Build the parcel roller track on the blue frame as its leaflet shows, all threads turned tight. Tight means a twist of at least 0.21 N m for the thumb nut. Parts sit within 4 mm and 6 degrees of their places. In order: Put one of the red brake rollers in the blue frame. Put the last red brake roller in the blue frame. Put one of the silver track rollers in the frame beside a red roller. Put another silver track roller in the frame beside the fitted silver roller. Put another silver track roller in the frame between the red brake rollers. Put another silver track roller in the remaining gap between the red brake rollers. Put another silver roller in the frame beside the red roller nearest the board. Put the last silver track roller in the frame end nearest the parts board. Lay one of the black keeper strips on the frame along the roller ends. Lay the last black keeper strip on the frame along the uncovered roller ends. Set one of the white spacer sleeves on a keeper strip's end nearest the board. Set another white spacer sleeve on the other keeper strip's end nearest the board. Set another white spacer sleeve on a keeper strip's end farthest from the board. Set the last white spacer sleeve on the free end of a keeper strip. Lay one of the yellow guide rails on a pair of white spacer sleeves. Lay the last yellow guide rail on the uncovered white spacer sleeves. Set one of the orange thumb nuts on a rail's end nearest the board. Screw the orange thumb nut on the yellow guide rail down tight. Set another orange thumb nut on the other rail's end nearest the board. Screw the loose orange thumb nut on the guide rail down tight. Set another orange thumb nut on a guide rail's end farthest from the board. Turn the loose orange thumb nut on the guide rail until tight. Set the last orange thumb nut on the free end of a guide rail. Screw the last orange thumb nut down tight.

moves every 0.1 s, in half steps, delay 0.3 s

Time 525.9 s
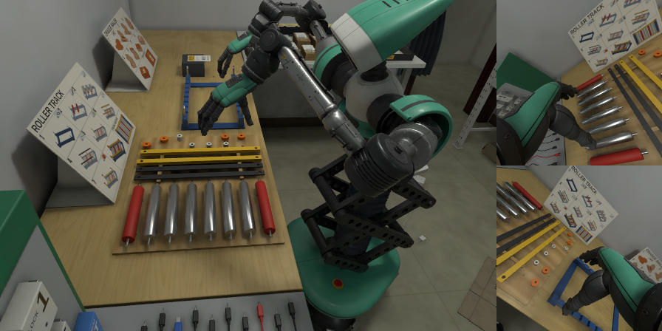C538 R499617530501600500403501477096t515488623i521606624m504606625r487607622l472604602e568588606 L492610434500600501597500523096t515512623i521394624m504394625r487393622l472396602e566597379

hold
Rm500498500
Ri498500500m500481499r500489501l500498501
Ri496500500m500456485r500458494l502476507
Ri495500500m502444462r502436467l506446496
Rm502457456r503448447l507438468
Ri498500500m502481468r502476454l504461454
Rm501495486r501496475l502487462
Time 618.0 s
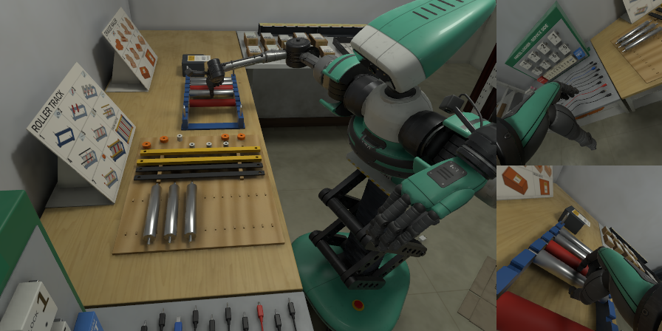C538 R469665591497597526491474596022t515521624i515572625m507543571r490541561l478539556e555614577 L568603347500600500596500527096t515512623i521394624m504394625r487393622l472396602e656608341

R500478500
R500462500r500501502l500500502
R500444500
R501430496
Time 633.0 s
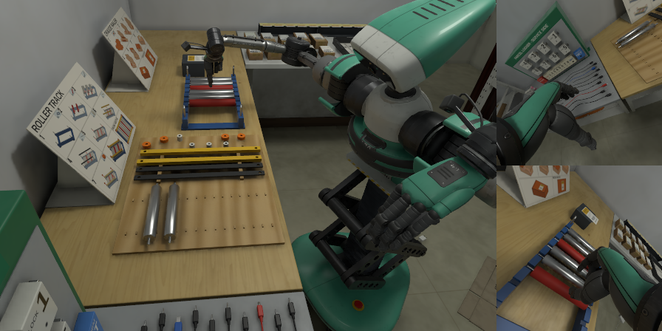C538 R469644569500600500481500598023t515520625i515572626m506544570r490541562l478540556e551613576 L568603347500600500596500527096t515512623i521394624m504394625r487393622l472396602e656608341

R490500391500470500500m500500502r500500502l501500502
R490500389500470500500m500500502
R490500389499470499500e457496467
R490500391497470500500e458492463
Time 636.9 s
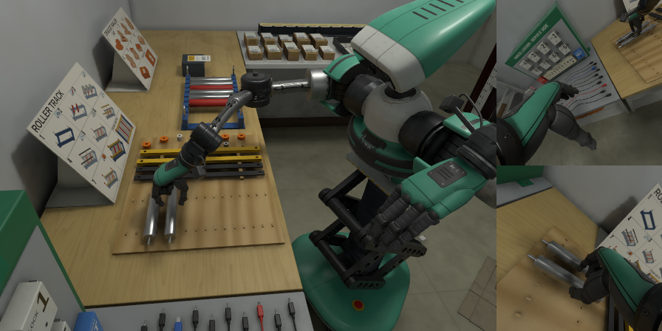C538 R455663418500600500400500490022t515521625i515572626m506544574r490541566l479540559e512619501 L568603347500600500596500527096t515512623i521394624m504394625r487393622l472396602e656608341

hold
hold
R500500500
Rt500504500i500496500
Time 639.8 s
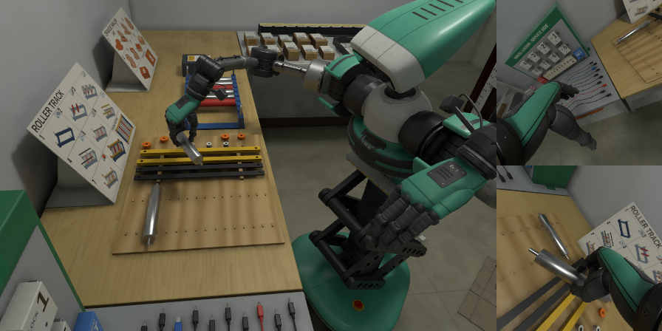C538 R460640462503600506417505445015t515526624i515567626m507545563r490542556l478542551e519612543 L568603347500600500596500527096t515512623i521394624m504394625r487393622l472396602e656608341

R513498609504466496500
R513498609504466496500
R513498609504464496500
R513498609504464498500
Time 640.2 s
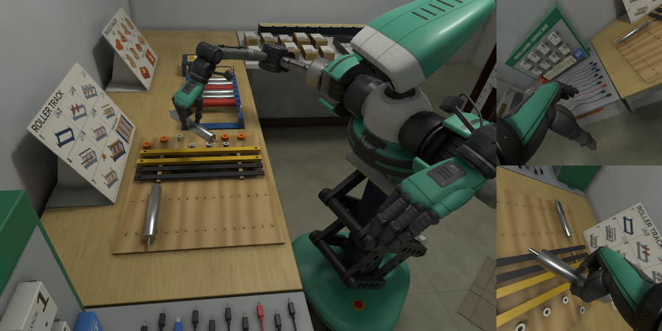C538 R463640486503599510434509425015t515526624i515567626m507545563r490542556l478542551e529613559 L568603347500600500596500527096t515512623i521394624m504394625r487393622l472396602e656608341

R513498609504466498500
R516498608506466497500
R514500607504464496500
R514500607504464496500
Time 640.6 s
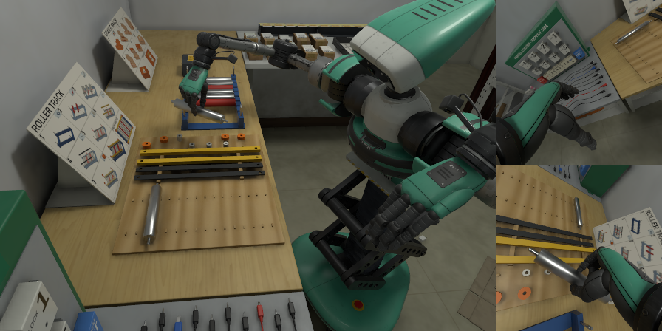C538 R466640509502599513456512411015t515526624i515567626m507545563r490542556l478542551e539613568 L568603347500600500596500527096t515512623i521394624m504394625r487393622l472396602e656608341

R514502607506466497500
R513512606506466497500
R514524601506466497500
R512540586506472497500
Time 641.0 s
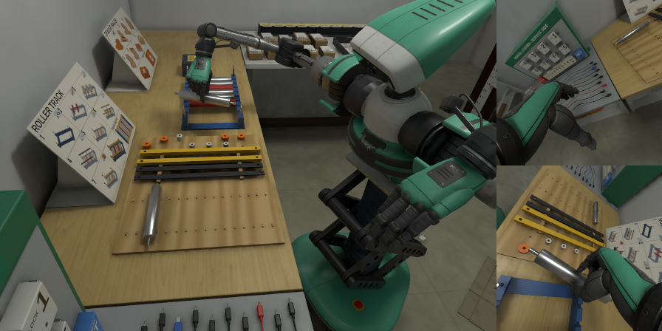C538 R469641533500599515481515403015t515526624i515567626m507545563r490542556l478542551e546613572 L568603347500600500596500527096t515512623i521394624m504394625r487393622l472396602e656608341

R509552566506478497500
R505556544504486498500
R505554524501492499500
R502542510
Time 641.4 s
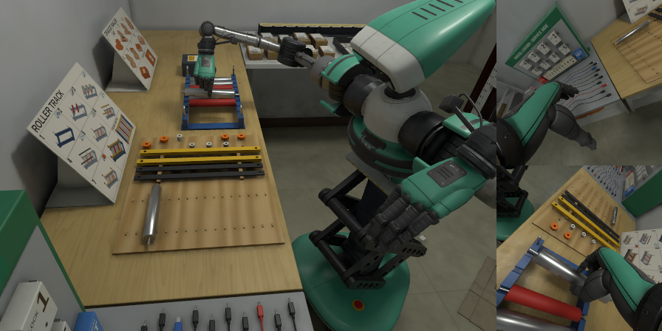C538 R472647553499598518503518402015t515526624i515567626m507545563r490542556l478542551e548613574 L568603347500600500596500527096t515512623i521394624m504394625r487393622l472396602e656608341

R500528503
R500512500501500501500
hold
hold
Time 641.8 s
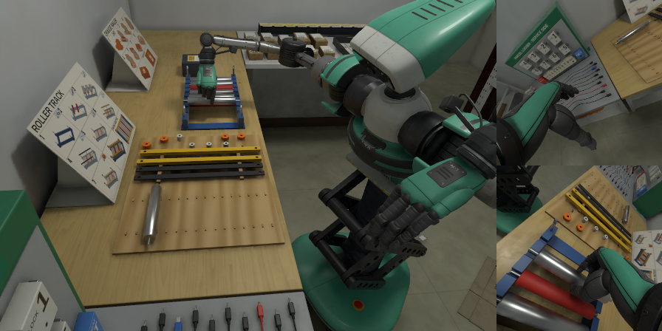C538 R472658558499598518509518402015t515527624i515567626m507545563r490542556l478542551e549613574 L568603347500600500596500527096t515512623i521394624m504394625r487393622l472396602e656608341

hold
hold
hold
hold
R503508500500498500500
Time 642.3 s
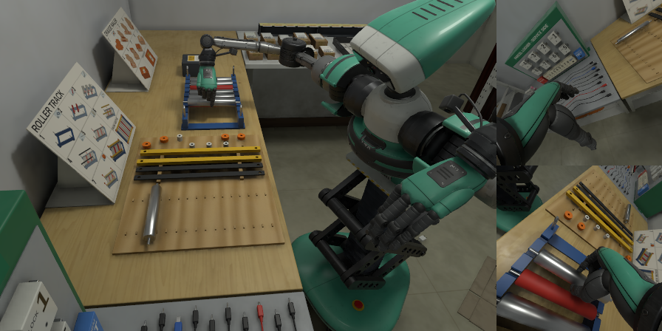C538 R472659558498598519509519402015t515527624i515567626m507545563r490542556l478542551e549613575 L568603347500600500596500527096t515512623i521394624m504394625r487393622l472396602e656608341

R506518500
R504520501500498500500
R501518501
R500516500
R501512499
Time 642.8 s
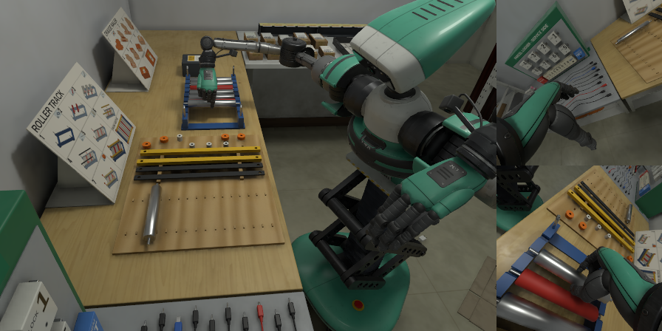C538 R473661558498598519510519402015t515527624i515567626m507545563r490542556l478542551e550613575 L568603347500600500596500527096t515512623i521394624m504394625r487393622l472396602e656608341

R503506500
hold
R500498500
hold
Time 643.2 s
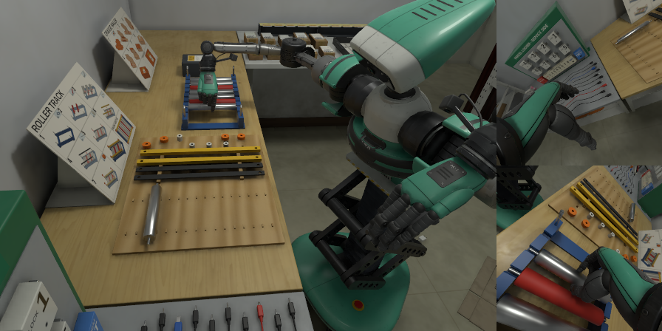C538 R473665558498598519510519402015t515526624i515567626m507545563r490542556l478542551e550614575 L568603347500600500596500527096t515512623i521394624m504394625r487393622l472396602e656608341

R500498500t501518495i503481494r500501500
Rt500506499i501493499
Rt500499500i500501500r500499500
Rt500499500i500501500r500499500
Rt500498500i500502500
Rt500498500i500502500
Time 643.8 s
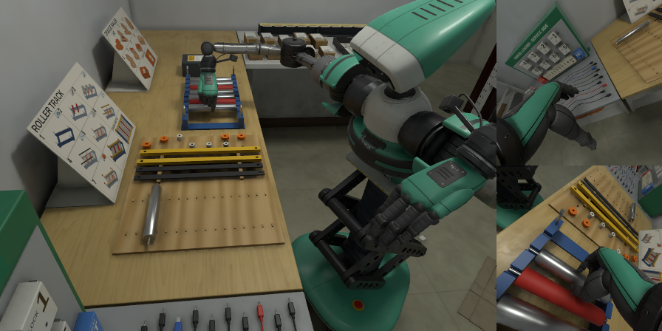C538 R473665558498598519510519402015t515526625i515567626m507545563r490543556l478542551e550614575 L568603347500600500596500527096t515512623i521394624m504394625r487393622l472396602e656608341

Rt500495500i500505500m500500502r500500501l500499501
Ri500503499m500499505r500498503l500500503
Rt501495499m500500506r500499506l500498505
Rt501495500i501499500m500500506r500499504l500499503
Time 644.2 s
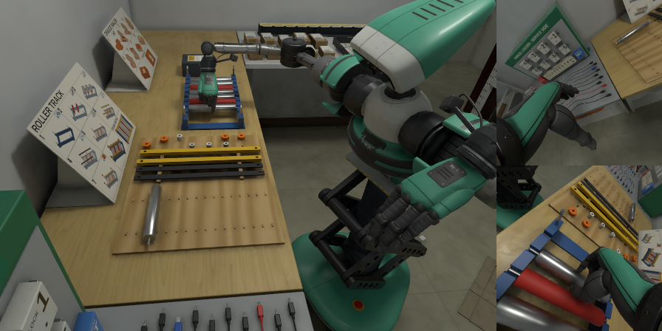C538 R473665558498598519510519402019t515524625i514570626m507545563r490542556l478542551e550614575 L568603347500600500596500527096t515512623i521394624m504394625r487393622l472396602e656608341

Rt501495500m500500506r500500503l501497504
Ri500499500r500500502l501499503
Rt501495501m500499503l501499503
R500498503r500500502
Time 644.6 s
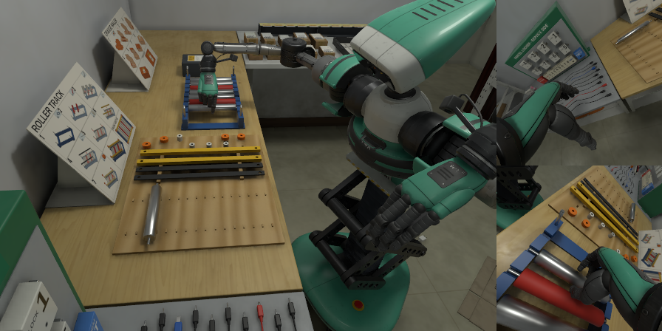C538 R473665558498598519510519402022t515522624i515573625m507544569r491540561l478540556e550614575 L568603347500600500596500527096t515512623i521394624m504394625r487393622l472396602e656608341

R500494503t500494501r500500502l500500501
R500480503t500494501
R501464501r499500502
R500446500
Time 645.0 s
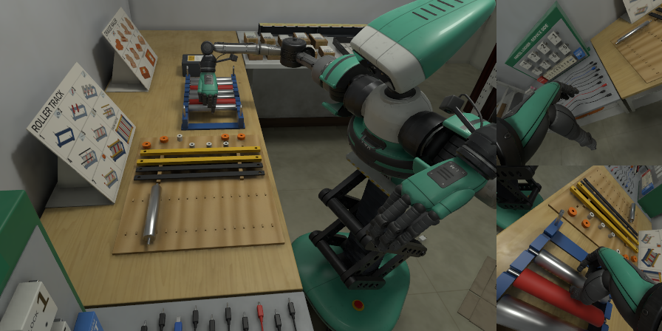C538 R473665558498598519510519402021t515522624i515572625m507543574r491540563l479539559e550614575 L568603347500600500596500527096t515512623i521394624m504394625r487393622l472396602e656608341

R500432494t500503500
R495424476500508500500t500504500
R489428454497516500500t500504500
R482454426496522502500
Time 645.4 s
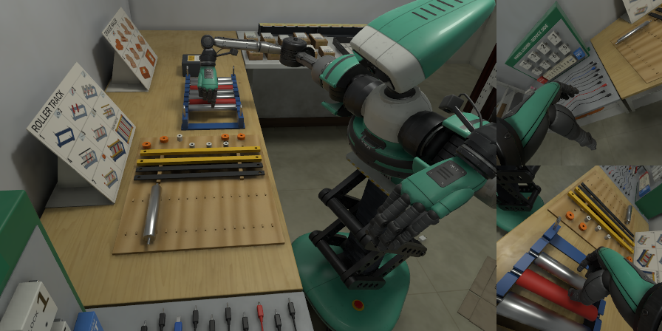C538 R473658558498598519510519402027t515516625i515572625m507543574r490540566l479539559e550613575 L568603348500600500596500527096t515512623i521394624m504394625r487393622l472396602e656608341

R479482406497530503500
R477496396497534503500
R477498396494534503500
R477500396494532503500e478500488
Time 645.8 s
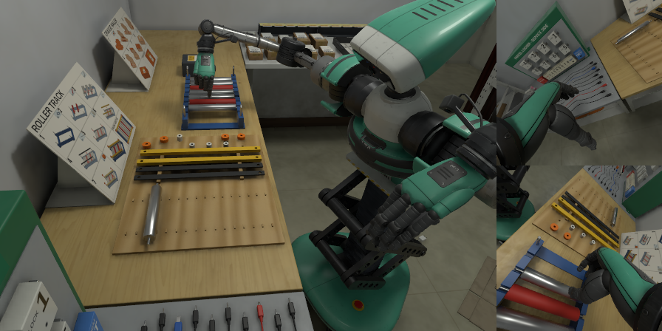C538 R471644549499598518500518402023t515520625i515572625m507543574r490540566l479539559e547613573 L568603347500600500596500527096t515512623i521394624m504394625r487393622l472396602e656608341

R477500396494534503500e476498485
R476498395496534504500e474500481
R477502396496534504500e468502475
R476500395494534503500e467502471
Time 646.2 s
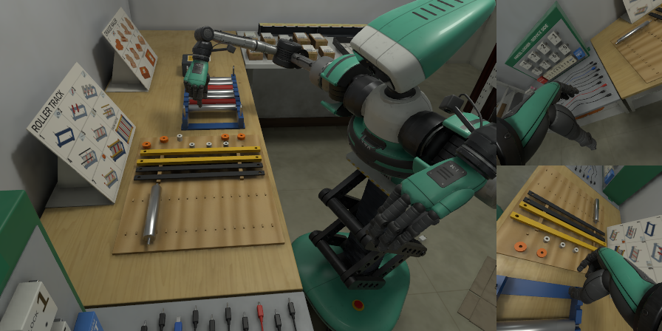C538 R466643526502599516475516404022t515521625i515572625m507543574r490540566l479539559e543613571 L568603347500600500596500527096t515512623i521394624m504394625r487393622l472396602e656608341

R477500396494534503500e458500463
R479500397496534504500
R477500396496532504500
R477498396494532503500
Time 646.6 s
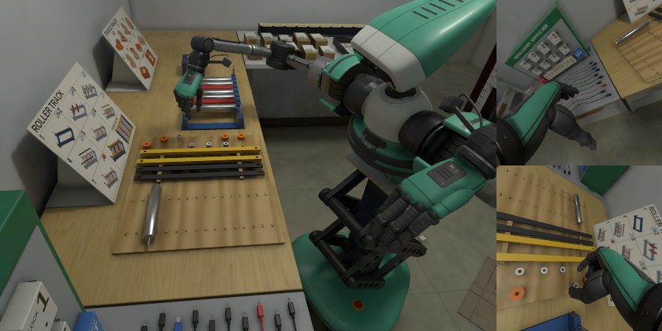C538 R461643503503599512451512414022t515521625i515572625m507543574r490540566l479539559e536613565 L568603347500600500596500527096t515512623i521394624m504394625r487393622l472396602e656608341

R479500397496534502500
R479500397497534503500
R477502396496534504500
R479502394496534504500
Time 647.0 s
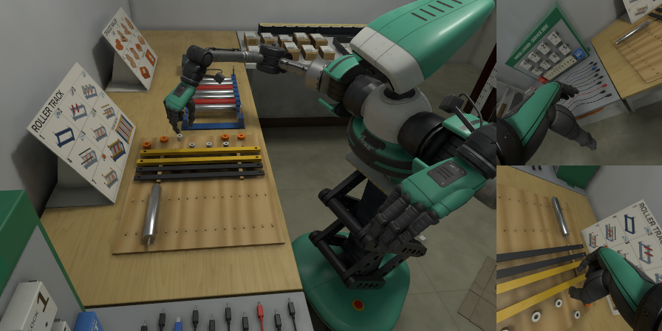C538 R456643481503600509431509428022t515521625i515572625m507543574r490540566l479539559e526614554 L568603347500600500596500527096t515512623i521394624m504394625r487393622l472396602e655608341

R479502397497534503500e466488408
R479502397497534503500e473486403
R479502397496534504500e479488394
R479510397497534503500e487494389
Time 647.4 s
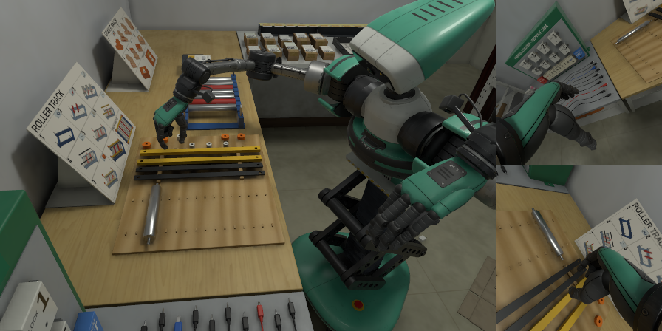C538 R451643458503600506415505447022t515521625i515572625m507543574r490540566l479539559e516613537 L568603347500600500596500527096t515512623i521394624m504394625r487393622l472396602e655608341

R479516400497534503500e495494383
R482530411497530503500
R484538427497526503500
R489546451499518501500
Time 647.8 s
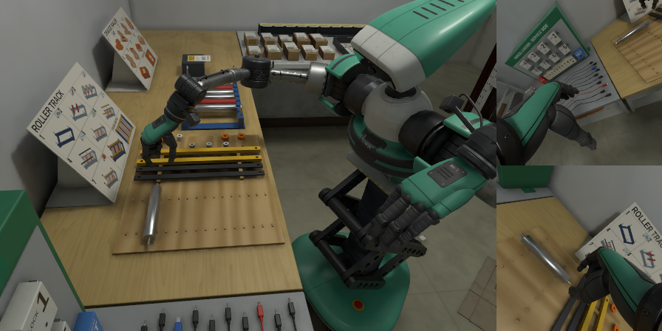C538 R446644435502600503405503470022t515521625i515572625m507543574r490540566l479539559e512610514 L568603347500600500596500527096t515512623i521394624m504394625r487393622l472396602e656608341

R494550472499510501500
R495544487499506501500
R497530497
R500514500
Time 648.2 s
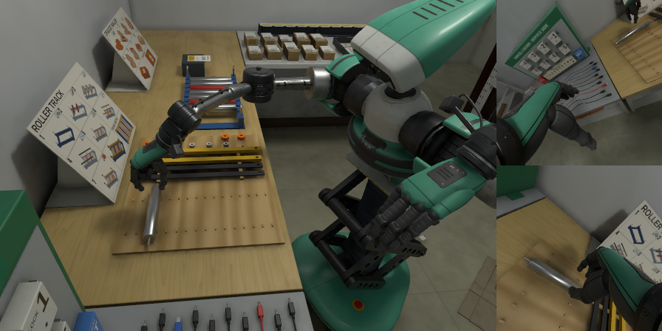C538 R443651419501600500401501488022t515521625i515572625m507543574r490540566l479539559e513612494 L568603347500600500596500527096t515512623i521394624m504394625r487393622l472396602e656608341

hold
hold
hold
hold
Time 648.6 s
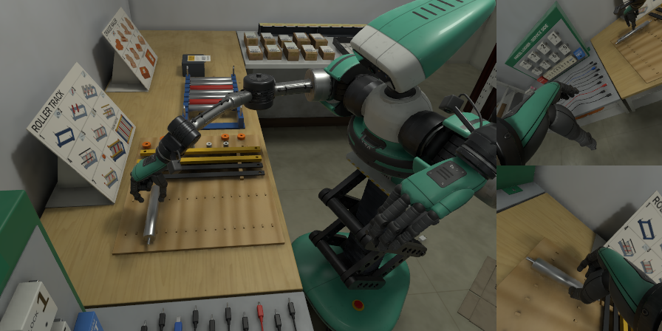C538 R442658417500600500400500491022t515521625i515572625m507543574r490540566l479539559e514615491 L568603347500600500596500527096t515512623i521394624m504394625r487393622l472396602e656608341

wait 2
R499516501
R497534500
R496548499500498500500
R496550499
R499542501
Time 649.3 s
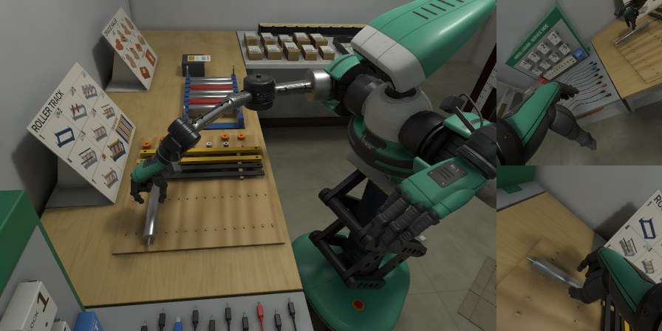C538 R442660417500600500400500491022t515521625i515572625m507543574r490540566l479539559e514616491 L568603347500600500596500527096t515512623i521394624m504394625r487393622l472396602e656608341

R501528501
R500514500
hold
hold
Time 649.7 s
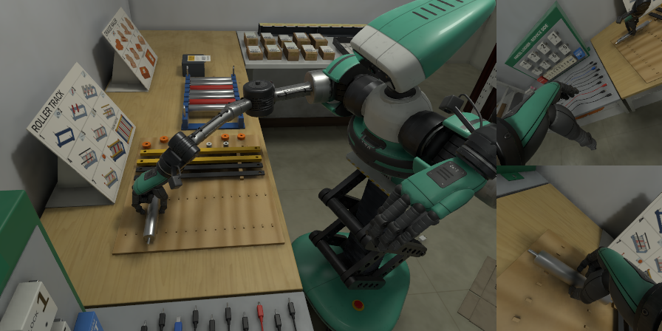C538 R441670417500600500401500490022t515521625i515572625m507543574r490540566l479539559e514620491 L568603347500600500596500527096t515512623i521394624m504394625r487393622l472396602e656608341

hold
Rt500506500i500495500
hold
Rt500506500i501495500
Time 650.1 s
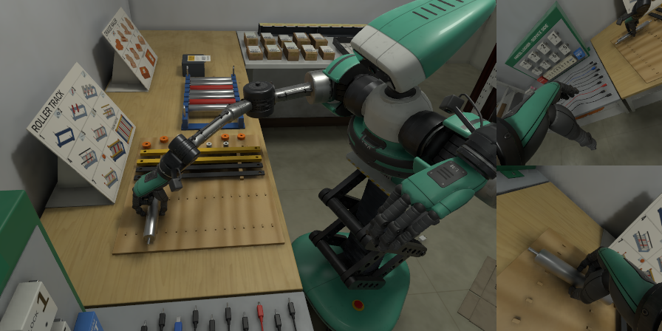C538 R441671417500600500401500490022t515521625i515572625m507543574r490540566l479539559e514621490 L568603347500600500596500527096t515512623i521394624m504394625r487393622l472396602e656608341

Rt500500499i500494500
Rt500500499i500495500
Ri500495500
Ri501494500
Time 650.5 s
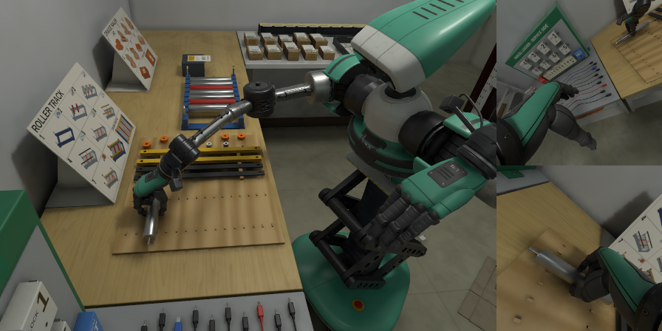C538 R441671417500600500401500490017t515523625i515567625m507543574r490540566l479539559e514621490 L568603347500600500596500527096t515512623i521394624m504394625r487393622l472396602e656608341

R501500501t500505499i500496499
Rt501514497i502488496m500500498r500500498l500501499
Rt502522494i503480492m500500497r500500497l501500497
R500490500t502524493i504478491
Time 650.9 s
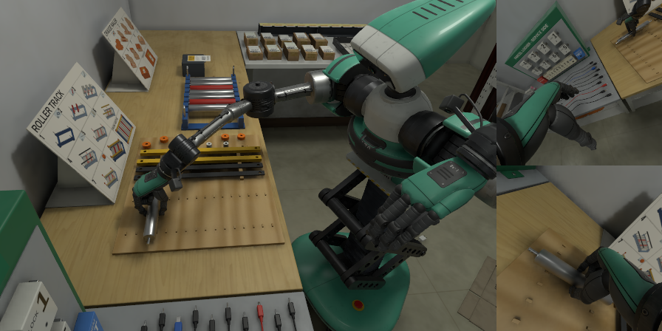C538 R441671417500600500401500490017t515521624i515564626m507543574r490540566l479539559e514621490 L568603347500600500596500527096t515512623i521394624m504394625r487393622l472396602e656608341

R500474500t502524493m500500497r500500497l501501497e499482499
R500452500m500500497r500500497l501501497e497472500
R500434500m500500497
R503420506500498500500m500500497r500500497l500500498
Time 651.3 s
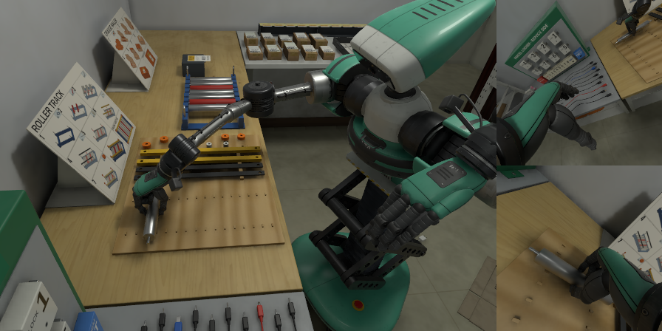C538 R441670417500600500400500490014t515524624i515562625m507543571r490540563l479539557e514621491 L568603347500600500596500527096t515512623i521394624m504394625r487393622l472396602e656608341

R505408515501494499500
R507412537501488499500m500500497r500501497l500500498
R514422560501480499500
R519442582503472497500m500500497r500501498l500501498e490482604
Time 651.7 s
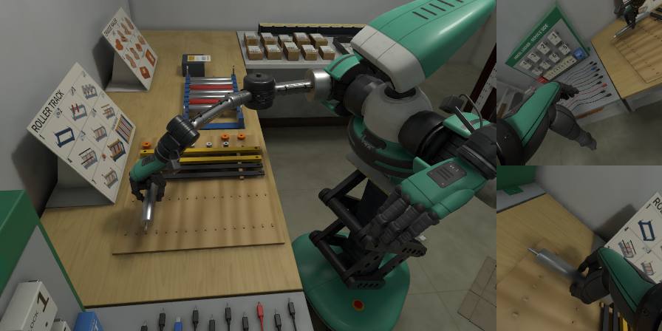C538 R441655418500600500401500489014t515524624i515562625m507544567r490540560l479540554e514615491 L568603347500600500596500527096t515512623i521394624m504394625r487393622l472396602e656608341

R523466596503466497500e496492615
R524484603504464496500e506504619
R527494605504464496500m500501499r500501499l500501499e515510613
R527498603504464496500e524512608
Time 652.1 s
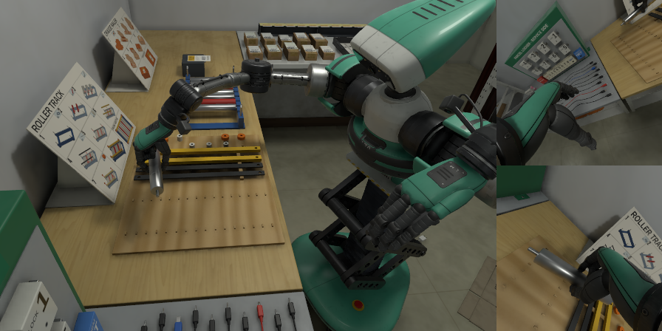C538 R444641432501600502404501473014t515524624i515562625m507544564r490541557l478541552e512609506 L568603347500600500596500527096t515512623i521394624m504394625r487393622l472396602e656608341

R526496604503464497500
R527500605504464496500r500502499
R526500604504464496500
R527500603504464496500
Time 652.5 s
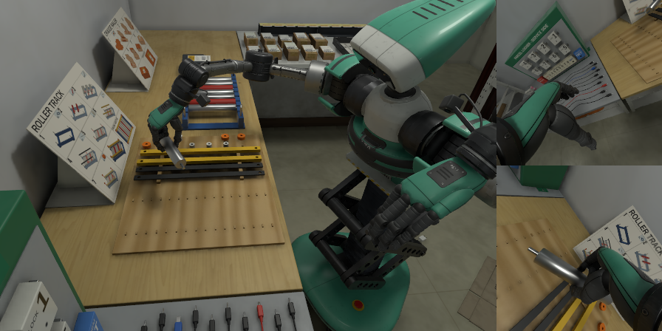C538 R450640454502600505415505448014t515524624i515562625m507545563r490542556l478542551e514611531 L568603347500600500596500527096t515512623i521394624m504394625r487393622l472396602e656608341

R527500603504464496500
R526498604504464496500
R527500605504464496500
R527500605504464496500
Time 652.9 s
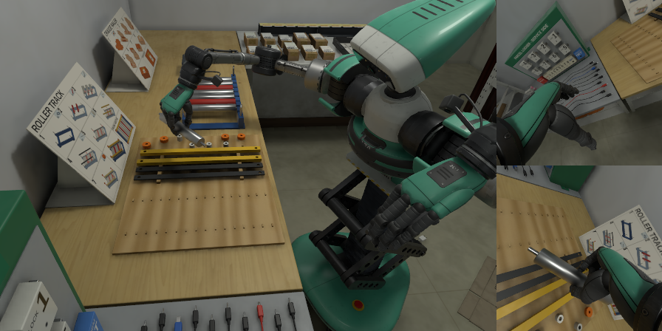C538 R456640476503600509431508428014t515524624i516562625m507545563r490543555l478542550e522613549 L568603347500600500596500527096t515512623i521394624m504394625r487393622l472396602e656608341

R526498604506464497500
R526500604506464497500
R527500603504464496500
R528500604505464494500
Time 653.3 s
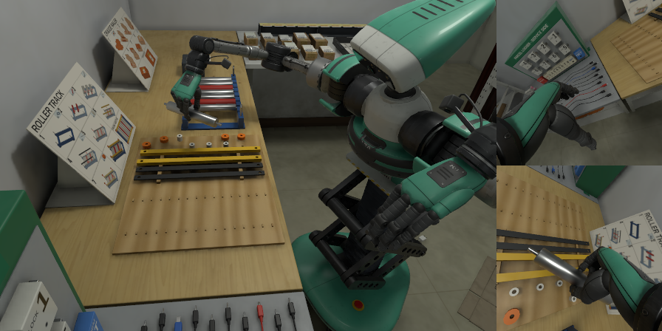C538 R462640499502599512453512412014t515524624i516562625m507545563r490543555l478542550e532614562 L568603347500600500596500527096t515512623i521394624m504394625r487393622l472396602e656608341

R528500604504464496500
R527508603504464496500
R526520601504466496500
R522534590504470496500
